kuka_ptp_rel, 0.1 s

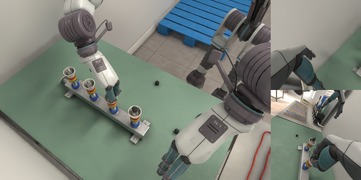R joints 109 41 -108 90 118 -44 -46, 725 -95 191, 0 -1 -100, 16 99 -1, 9, tips 21 43 152, 34 69 155, 9 75 154. L joints 66 43 -34 112 43 -95 39, 728 241 324, 0 0 -100, -100 0 0, 119, tips 21 13 152, 30 -130 154, 6 -130 154. Torso joints 523. Base. Camera 900 271 794, -35 -43 -83, -77 64 -2

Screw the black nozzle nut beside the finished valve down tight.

R: PTP_REL {A1 1.55, A2 0.24, A3 -2.40, A4 1.59, A5 -3.61, A6 3.34, A7 8.09}
R: GRIP(0.0)
R: SET_index({index_x -0.1, index_y -1.3, index_z -0.6})
L: PTP_REL {A1 0.06, A2 -0.08, A3 -0.08, A4 0.08, A5 -0.08, A6 -0.13, A7 0.08}
